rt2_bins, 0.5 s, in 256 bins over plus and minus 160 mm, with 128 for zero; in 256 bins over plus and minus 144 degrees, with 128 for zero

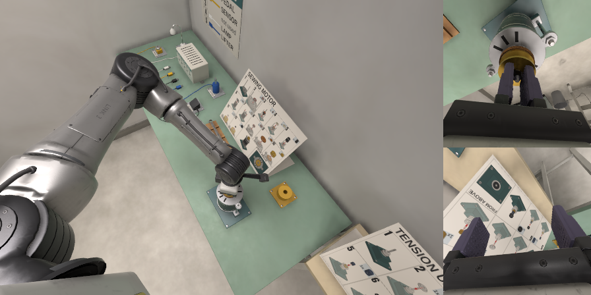R 326 -512 1108, 18 1 -98, -71 69 -13, 94. L 388 186 1043, 0 0 -100, -84 -54 0, 14. Base. Head 45 61. Camera 206 46 1732, 34 34 -88, 71 -71 0

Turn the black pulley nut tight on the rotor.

0 128 128 128 128 128 128 0 128 128 128 128 128 128 188 128 128 128 128 128
